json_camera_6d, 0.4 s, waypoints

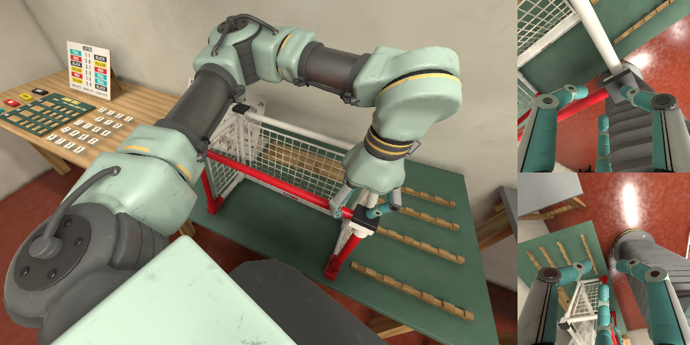R 498 161 161, 0 68 73, -95 22 -20, 41, tips 0 -29 147, 25 15 147, -25 14 146. L 188 64 428, 1 67 74, 86 37 -35, 54, tips 0 36 147, 30 -18 147, -30 -18 147. Base. Head 41 47. Camera 712, 0 -68 -73
{"right": {"position": [0.498, 0.161, 0.161], "rotation": [0.302, 0.695, -0.653, -0.953, 0.222, -0.204], "gripper": 0.041, "thumb": [0.000, -0.029, 0.147], "index": [0.025, 0.015, 0.147], "middle": [-0.025, 0.014, 0.146]}, "left": {"position": [0.188, 0.064, 0.428], "rotation": [0.513, -0.638, 0.574, 0.858, 0.371, -0.354], "gripper": 0.054, "thumb": [0.000, 0.036, 0.147], "index": [0.030, -0.018, 0.147], "middle": [-0.030, -0.018, 0.147]}, "base": [0.000, 0.000, 0.000], "head": [0.716, 0.821]}

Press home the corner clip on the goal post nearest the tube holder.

{"right": {"position": [0.498, 0.162, 0.160], "rotation": [0.302, 0.695, -0.652, -0.953, 0.222, -0.204], "gripper": 0.041, "thumb": [0.000, -0.029, 0.147], "index": [0.024, 0.014, 0.146], "middle": [-0.025, 0.014, 0.146]}, "left": {"position": [0.188, 0.066, 0.429], "rotation": [0.512, -0.639, 0.573, 0.859, 0.384, -0.339], "gripper": 0.056, "thumb": [0.000, 0.039, 0.148], "index": [0.030, -0.017, 0.147], "middle": [-0.029, -0.018, 0.147]}, "base": [0.000, 0.000, 0.000], "head": [0.716, 0.821]}
